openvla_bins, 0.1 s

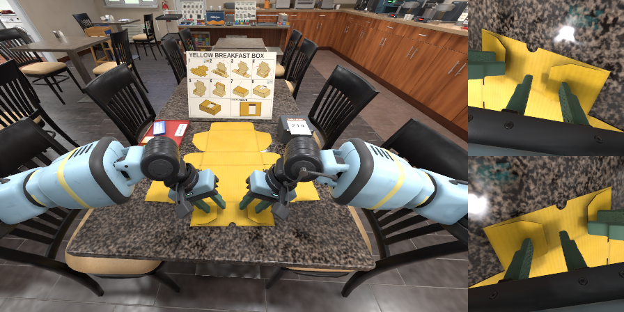R 47 141 470, -43 65 62, -90 -30 -32, 40. L -55 140 471, 44 65 62, -90 32 29, 40. Base. Head 0 44. Camera 1220, 0 -72 -69

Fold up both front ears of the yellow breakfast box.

128 128 128 128 128 128 93 128 128 128 128 128 128 93 128 128 128 128 128
